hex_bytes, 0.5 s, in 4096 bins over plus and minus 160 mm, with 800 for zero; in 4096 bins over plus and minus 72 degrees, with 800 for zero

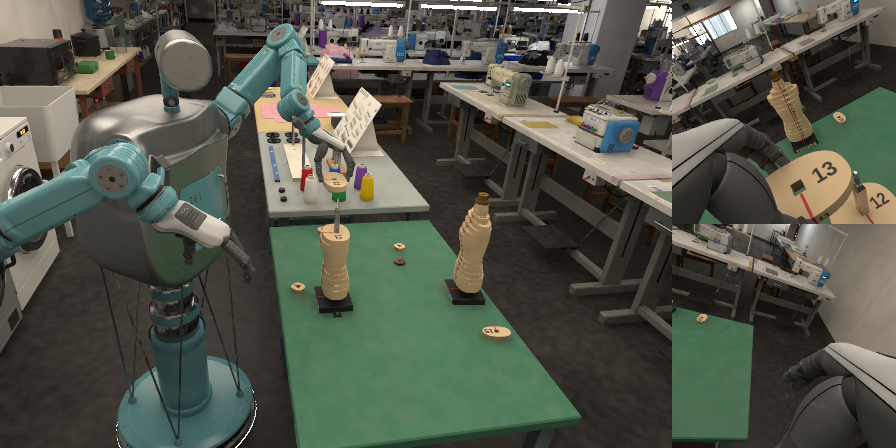R -180 443 691, 9 95 29, 95 0 -30, 96, tips 15 -11 123, 21 103 125, 4 104 125. L 15 495 1245, 6 95 -31, -98 0 -20, 57, tips 15 -13 124, 21 -85 125, 4 -85 125. Base. Camera 866, 2 46 89, 100 -4 0

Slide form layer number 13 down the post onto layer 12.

800800800800800800000800800800800800800800800800A797FE92A7F77FF81A8F2800800800800800800800800800800800800
